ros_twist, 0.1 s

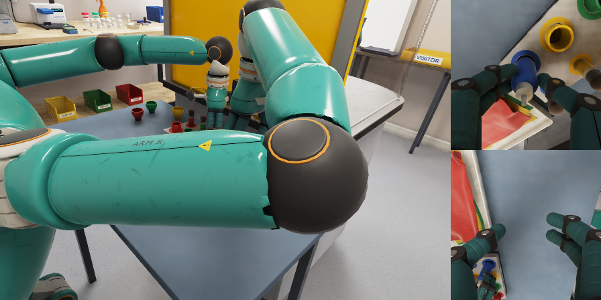R 424 -308 190, -1 0 -100, -100 2 1, 49, tips 0 -34 145, 12 33 147, -12 33 147. L 570 -83 87, -1 -3 -100, 77 64 -3, 24, tips 0 21 145, 12 -18 146, -12 -22 146. Base. Camera 36 -594 470, 65 57 -50, 69 -72 7

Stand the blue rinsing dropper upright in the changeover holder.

right_twist: {linear: {x: 0.000, y: 0.000, z: 0.000}, angular: {x: 0.00, y: 0.00, z: 0.00}}
right_gripper: {position: 0.050}
right_thumb: {thumb_x: 0.000, thumb_y: 0.000, thumb_z: 0.000}
right_index: {index_x: 0.000, index_y: 0.000, index_z: 0.000}
right_middle: {middle_x: 0.000, middle_y: 0.000, middle_z: 0.000}
left_twist: {linear: {x: 0.000, y: -0.002, z: -0.007}, angular: {x: 0.00, y: 0.00, z: 0.00}}
left_gripper: {position: 0.009}
left_thumb: {thumb_x: 0.000, thumb_y: 0.000, thumb_z: 0.000}
left_index: {index_x: 0.000, index_y: 0.000, index_z: 0.000}
left_middle: {middle_x: 0.000, middle_y: 0.000, middle_z: 0.000}
cmd_vel: {linear: {x: 0.000, y: 0.000}, angular: {z: 0.00}}
